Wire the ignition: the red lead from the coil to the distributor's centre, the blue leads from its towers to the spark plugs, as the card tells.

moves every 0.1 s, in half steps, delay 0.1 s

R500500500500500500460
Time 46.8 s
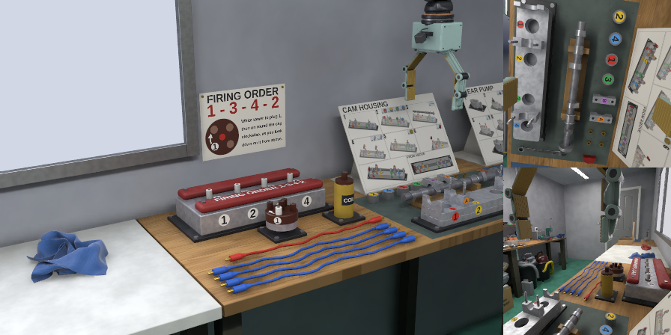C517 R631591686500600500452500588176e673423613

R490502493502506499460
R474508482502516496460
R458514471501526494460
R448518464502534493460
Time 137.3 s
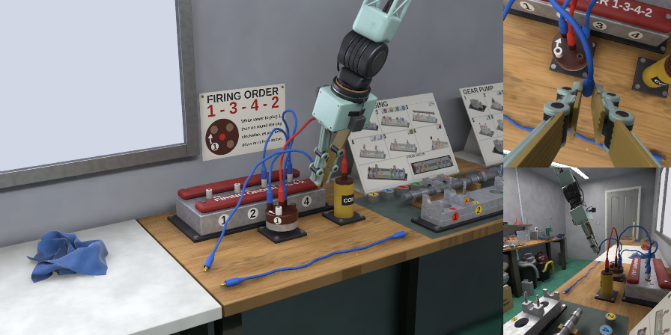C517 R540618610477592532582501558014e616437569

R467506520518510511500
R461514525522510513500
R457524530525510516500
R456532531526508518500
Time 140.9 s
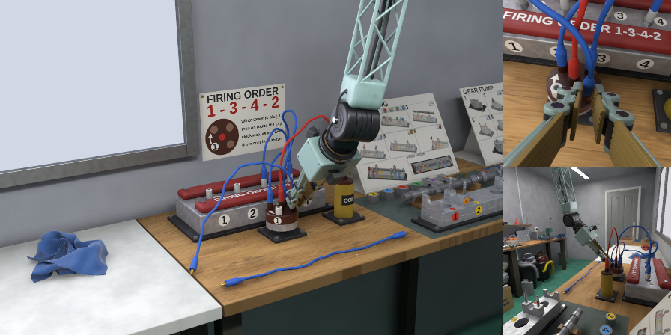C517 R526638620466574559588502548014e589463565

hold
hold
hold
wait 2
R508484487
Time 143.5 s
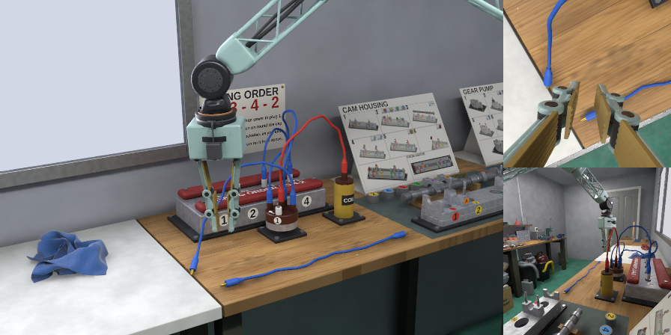C517 R477633573502600501599498487024e575481560

R425532487466518511500
R438536492470518510500
R453538498477514510500
R472536503486508508500
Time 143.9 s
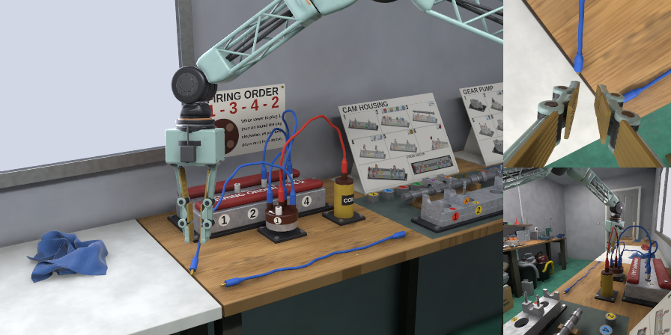C517 R463639570497598480597498475024e568497569

R489526506492504506500
R498516507
R502510506
hold
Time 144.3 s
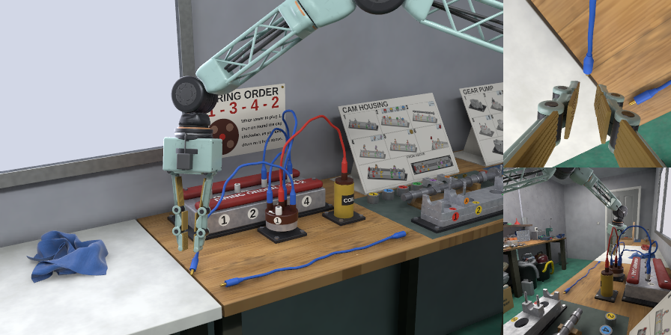C517 R460644571494597475596499473024e566503572

hold
hold
R498518507497496502500
R497538510495490504500
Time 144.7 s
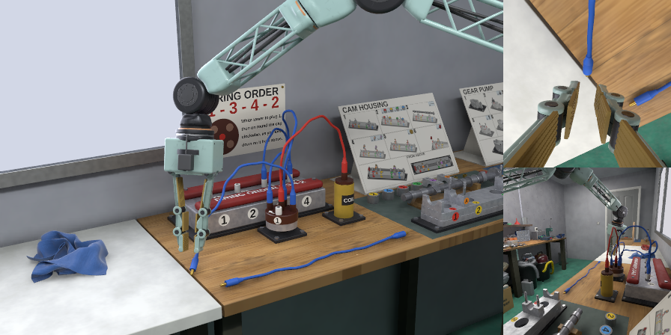C517 R460644571493597475596500473024e566503573

R499552516
R501548512
R503534510498500501500
R503524508
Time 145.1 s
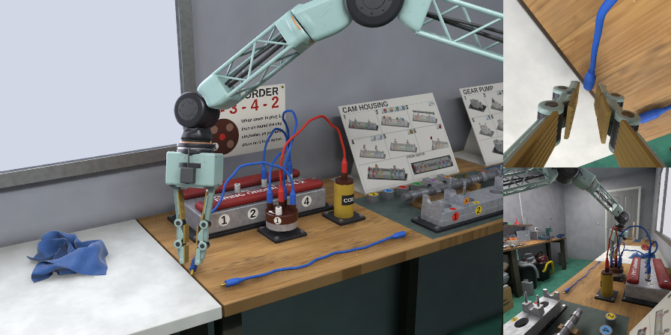C517 R460654573493596473597500477024e564509576

hold
R500500500
hold
R500500500500500500476
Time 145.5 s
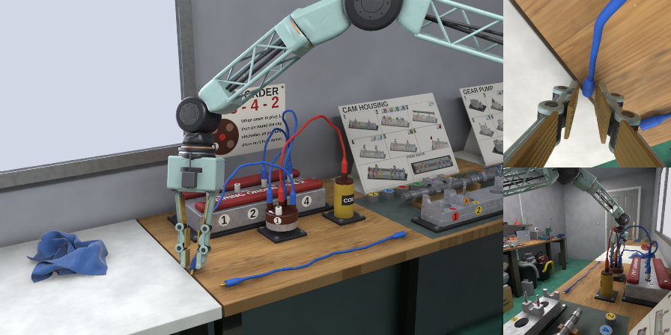C517 R460656574493596472597500477024e563511577

hold
hold
hold
hold
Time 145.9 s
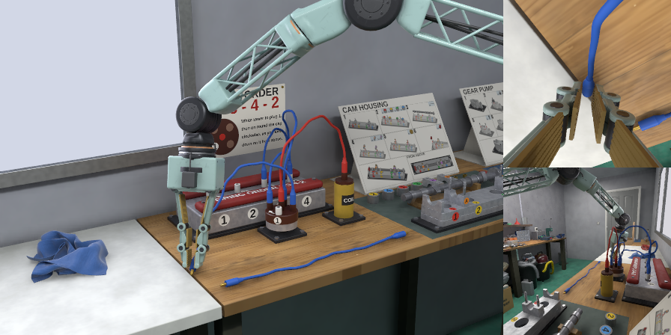C517 R460656574493596472597500477015e563511577

hold
hold
hold
R501476504502500499500
R501452512504500499500
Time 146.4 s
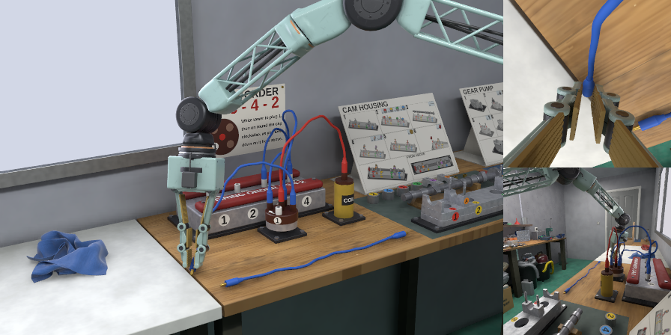C517 R460656574493596472597500477014e563511577

R507434532513500498500
R513434553522500493500
R517434575530500490500
R519438591537500489500
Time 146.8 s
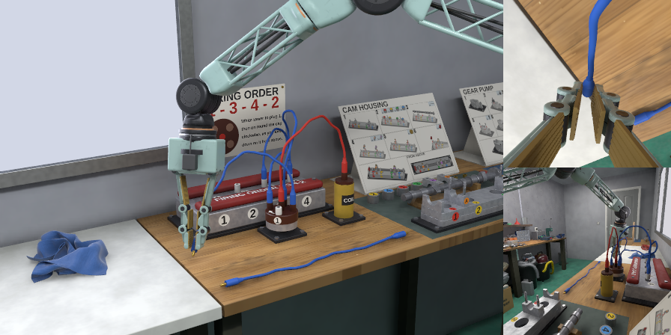C517 R462644580494598480597501477014e567502576

R522448601540500490500
R523452603543500490500
R523454603544502489500
R522456601546502488500
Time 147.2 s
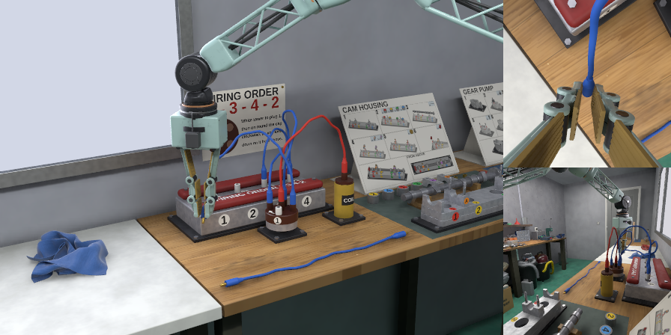C517 R466632601500600504597501477014e570495575

R520462603546500488500
R524464605544500489500
R533472606544500492500
R540482605544498492500
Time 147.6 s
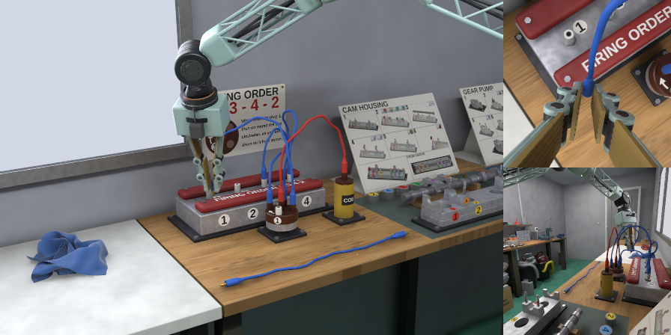C517 R471623623507594533597501477014e570494574

R545492606541496491500
R545498602540496493500
R539512584532498493500
R528526559525498496500
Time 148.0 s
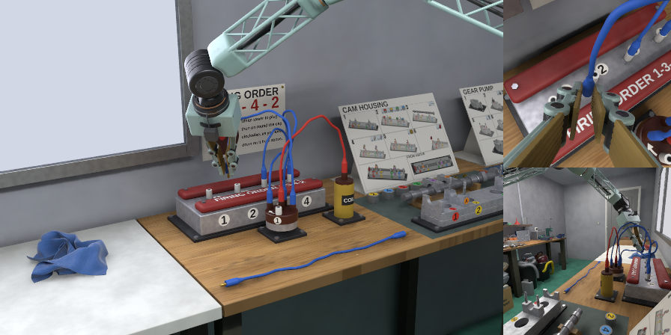C517 R480621645510582557598502480014e571492576

R514532532
R506526511507500500500
R500516500
R500510497
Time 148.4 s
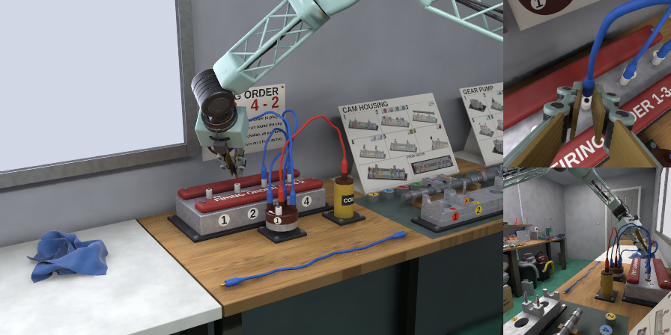C517 R484626654511575565598503480014e570496577

R502504499
hold
hold
R500508500
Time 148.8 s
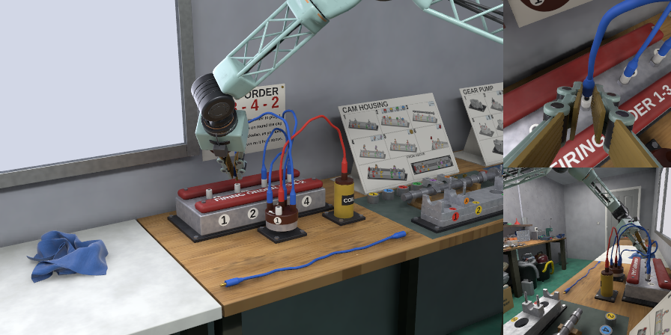C517 R484627654511574566598503480014e569496577

R501514502
R501518502503500500500
R500516500
R499518498500498500500
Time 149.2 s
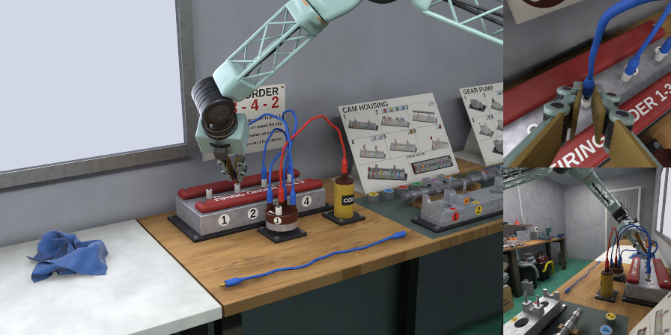C517 R485630654511574566598503480014e569498577

R500522500497500500500
R498526501496500501500
R498530501494500502500
R498534501492498503500
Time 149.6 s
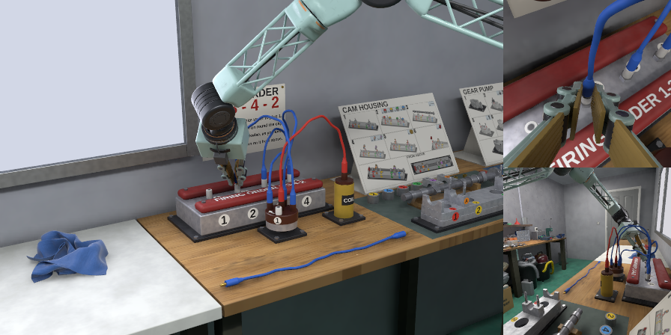C517 R484632654512574566598503480014e568500577

R500542503491498502500
R498536501
hold
hold
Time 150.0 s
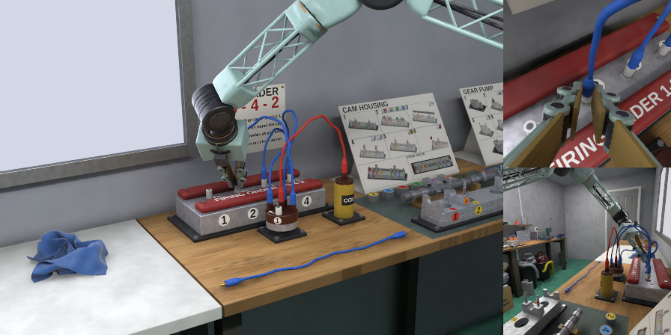C517 R484634654512575565598502480014e567501578

R501532502
R500516500497498502500
R500502500501498502500
R500498500501500502500
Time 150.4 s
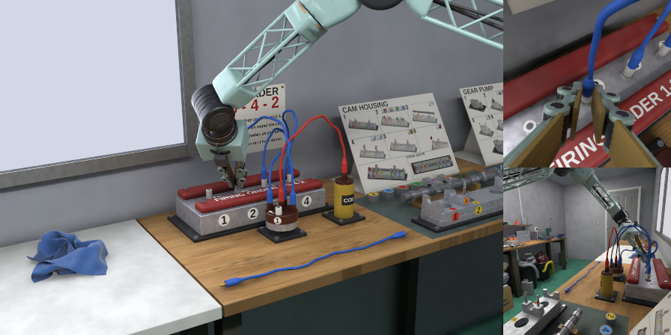C517 R484634654511574566598502480014e567501577

hold
R498496501500500500500
hold
R499498498503500500510
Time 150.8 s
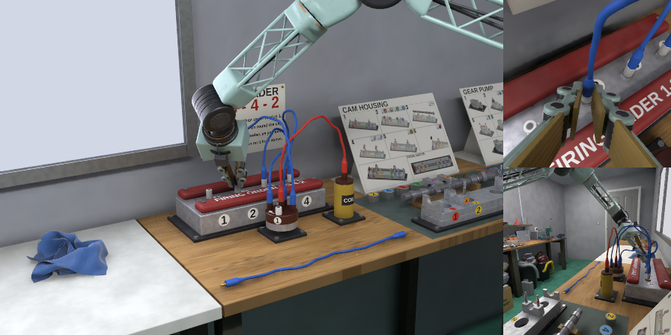C517 R484634654511575566598503480014e568500577

hold
hold
R500498500
hold
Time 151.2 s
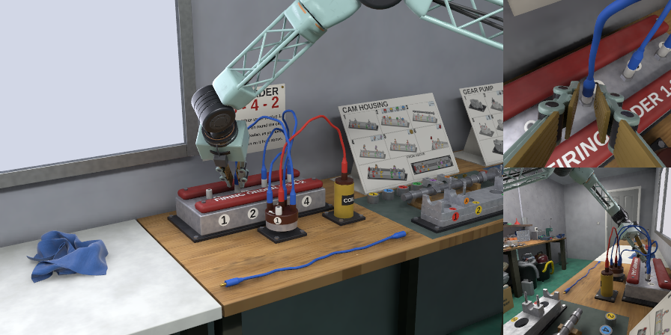C517 R484633654511574567598503480024e567501577

hold
R498484484
R493470465497498500500
R491462439493492500500
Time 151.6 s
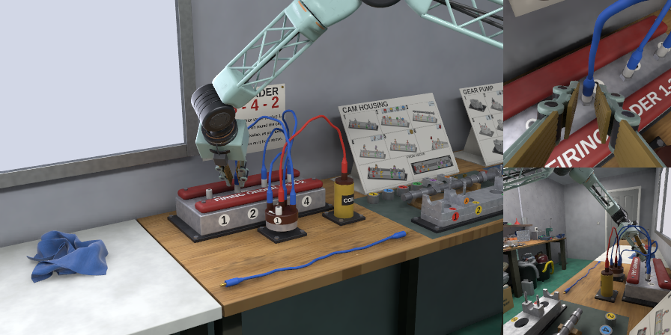C517 R484631652511574567598503481024e568500576

R492472423490486500500
R495486411486478501500
R500502407480472500500
R511512419476468498500
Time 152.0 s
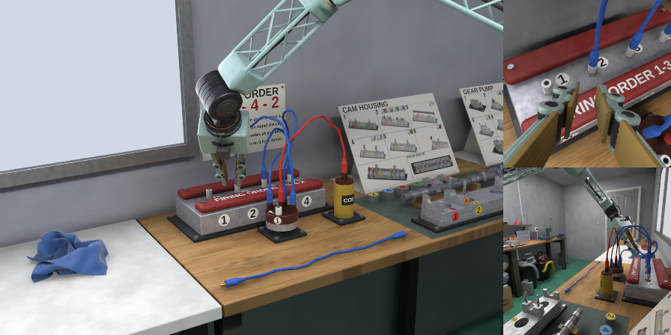C517 R482627634502579562600503494024e572489568

R518514428476468498500
R528514441475468497500
R537512449475468494500
R544510459474468492500
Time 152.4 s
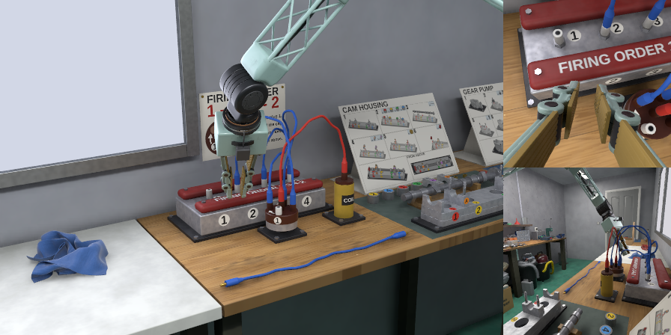C517 R487629620490587549598502518024e579476565

R548508464474470492500
R553506470474470489500
R556504475476468488500
R559502478476468488500
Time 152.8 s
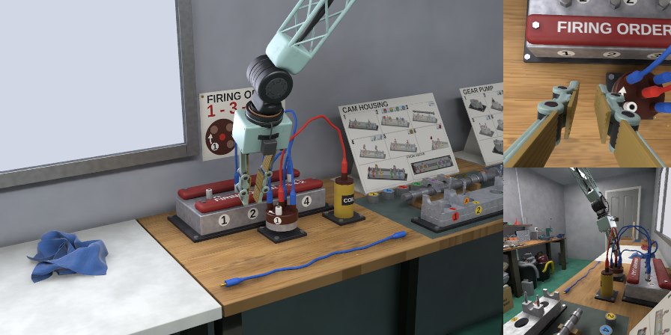C517 R497631612485594532592501540024e587466569

R563502480476468485500
R562502483478468484500
R564502482478468484500
R566502485479470483500
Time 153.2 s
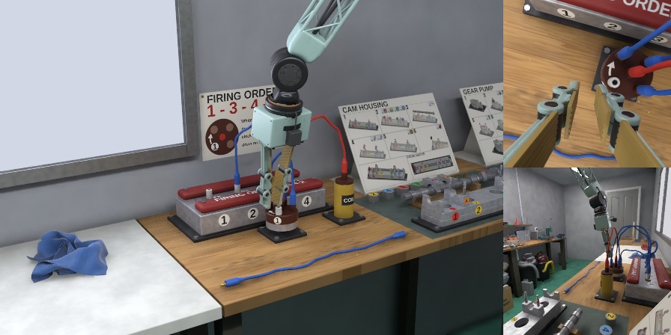C517 R510631607488598515579500561024e594459574

R566500485481470482500
R567500482483468481500
R565500483484468482500
R562500486485468481500
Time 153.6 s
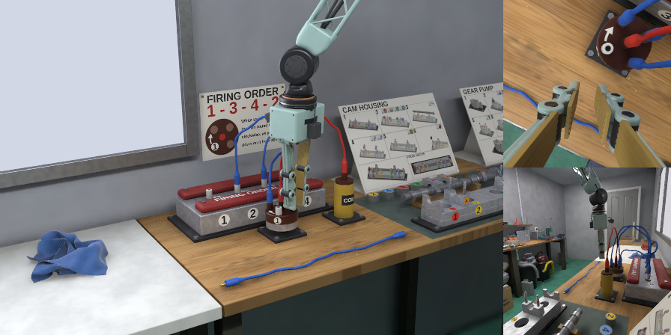C517 R525631603497600502563500578024e598455579

R561502491486468478500
R558504501487468477500
R557506509487470477500
R557506512489470476500
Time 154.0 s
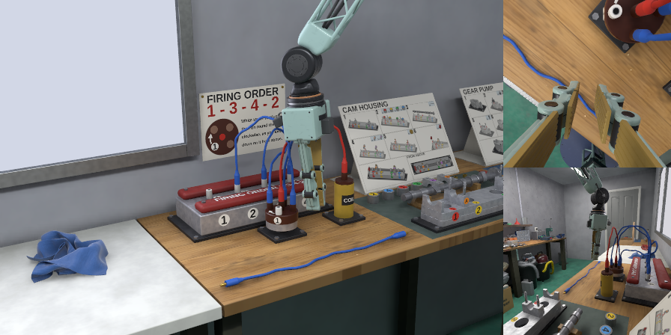C517 R537631602511599495542500591024e599456582

R556508515491470474500
R556508515493468475500
R555510516495468474500
R556510515498470474500
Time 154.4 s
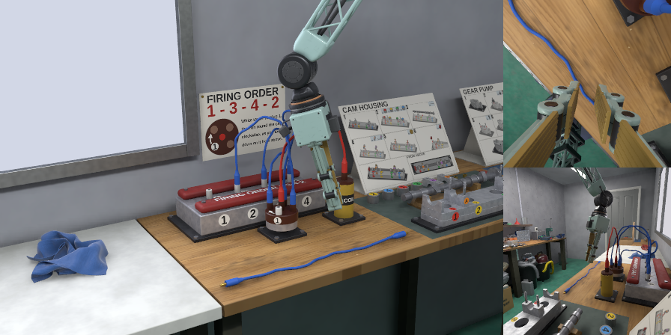C517 R549632604528596493521501598024e597460585

R556512515498470474500
R556510515501468474500
R555510513501468474500
R557512512503468475500
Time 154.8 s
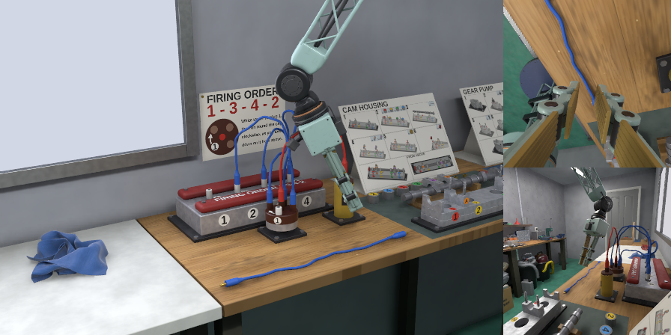C517 R561634607545589500498501600024e592464585

R556514515505468474500
R557514512506468475500
R558518514508468474500
R561520511509468476500
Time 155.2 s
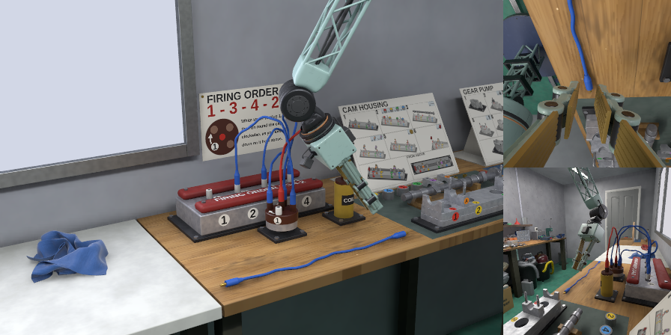C517 R573637609557581514475501597024e587469581

R558524511510470477500
R551526511510474480500
R541528511508478484500
R529526508506486488500
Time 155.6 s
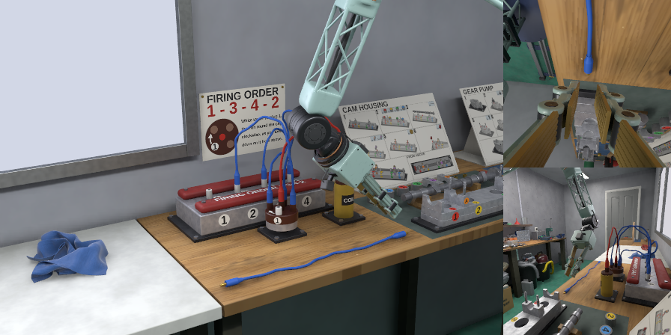C517 R585642612564570531456501590024e581475575

R518520504504492495500
R510514503
R506506501502498499500
hold
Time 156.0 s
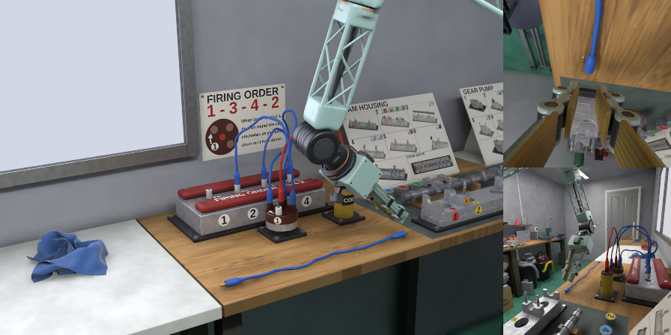C517 R589646613565567536452500588024e578480573

hold
hold
hold
R504520502498502501500
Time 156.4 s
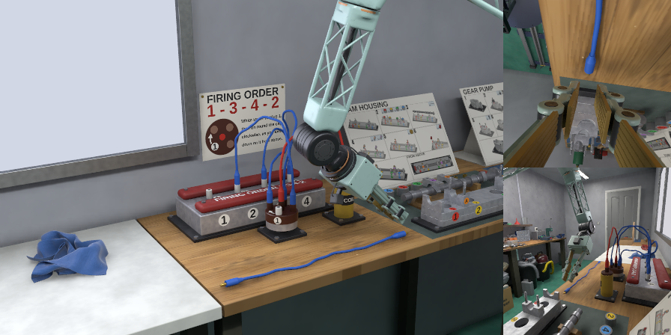C517 R589646613565567536451500587024e577480573

R509538506
R512550509
R511546504
R508534504
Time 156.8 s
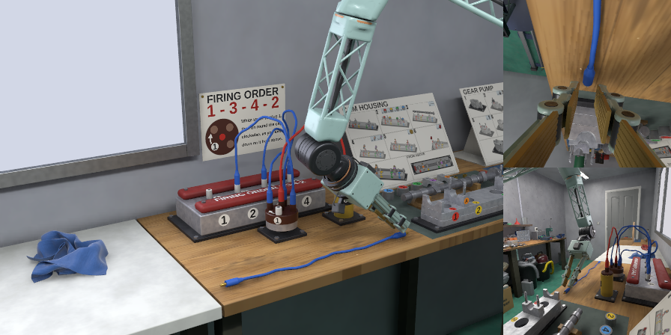C517 R591654614565567535452501588024e575485575

R505520504
R503508500
hold
hold
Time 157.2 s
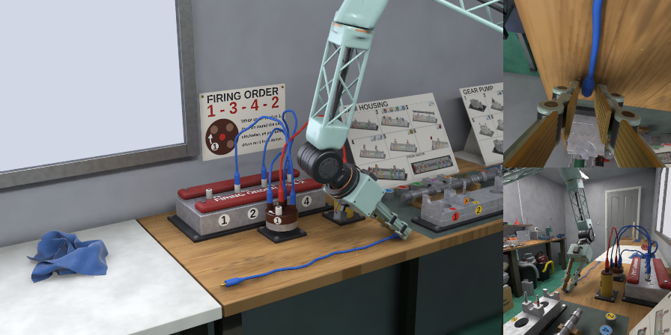C517 R592658614565567535452501588024e573489576

R500502500501500502476
hold
hold
hold
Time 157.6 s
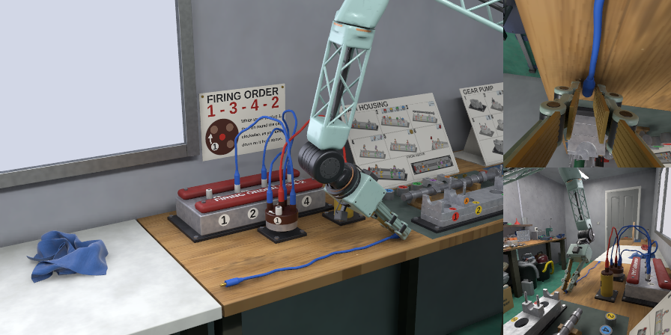C517 R592658614565567536452500588015e573489576

hold
hold
hold
hold
R497478500498500501500
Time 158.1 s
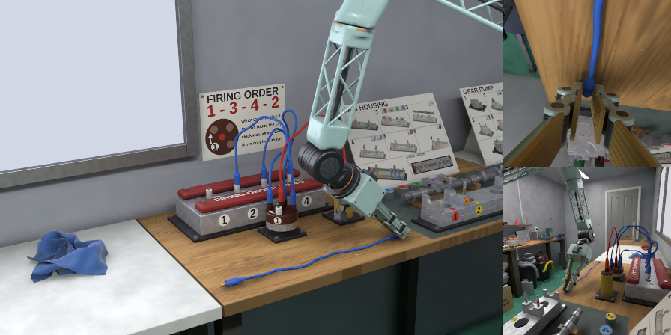C517 R592658614565567536452500588014e573489576

R492454499498504504500
R481440495494512512500
R471440492491520517500
R464444489489526518500
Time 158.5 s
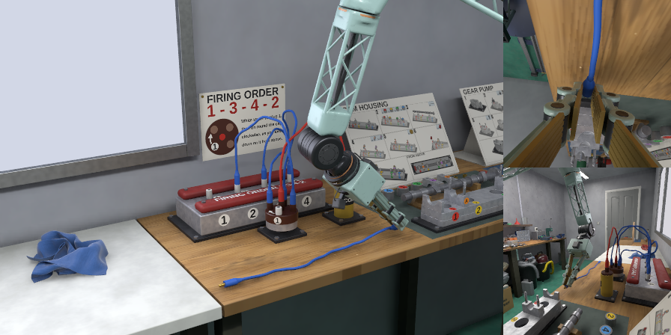C517 R590650613563571533455499589014e578480576

R462452489489528521500
R459462489491530524500
R460466487492530526500
R460470487492528526500
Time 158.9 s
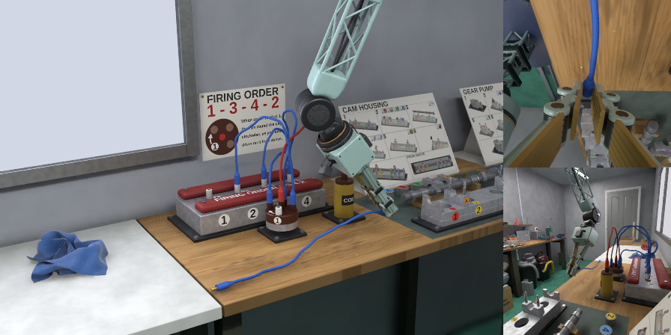C517 R582640611555582516473499596014e589467581

R460474487493528528500
R460478487495528529500
R459480486496528528500
R455480487496528528500
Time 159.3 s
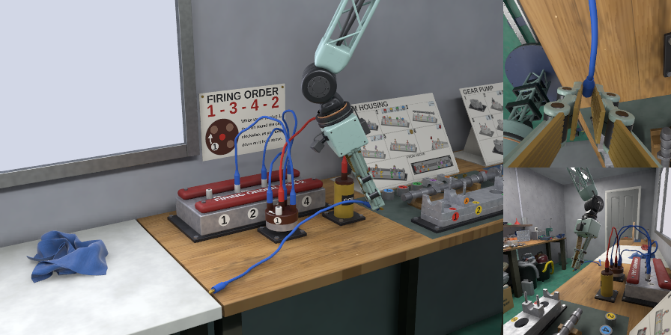C517 R573634608540591504493499600014e599457584

R452480486499528528500
R452480486501530527500
R451480485502530529500
R448480484503528528500
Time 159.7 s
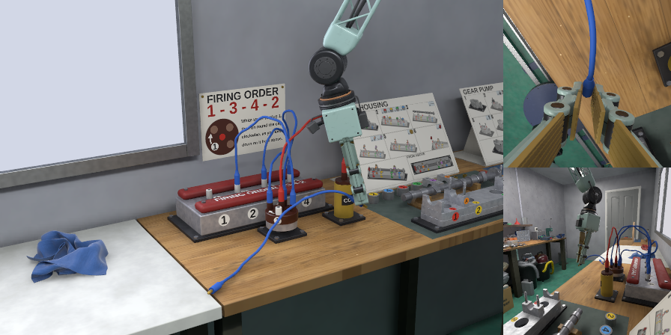C517 R563630605522597497514499599014e606449584

R447478483505528526500
R444478482507528525500
R444478485508528527500
R444478485509528526500
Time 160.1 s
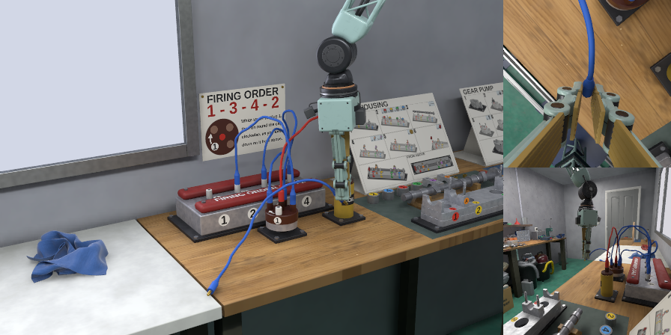C517 R552625602504600499535500594014e612443580

R445480487511528524500
R446484488511526522500
R453486491513524520500
R458488494512520519500
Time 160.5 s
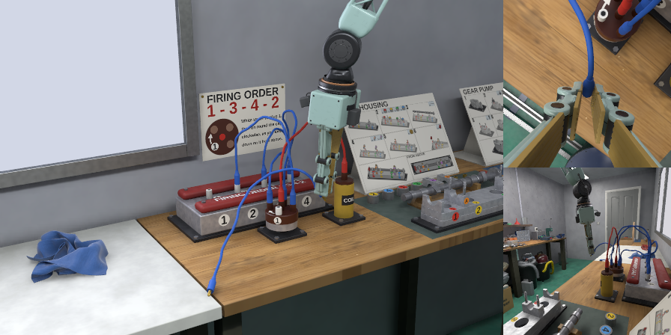C517 R540621599488599508553500585014e614440574

R465490497511516514500
R469492499510514513500
R470494500510514513500
R473494501510514513500
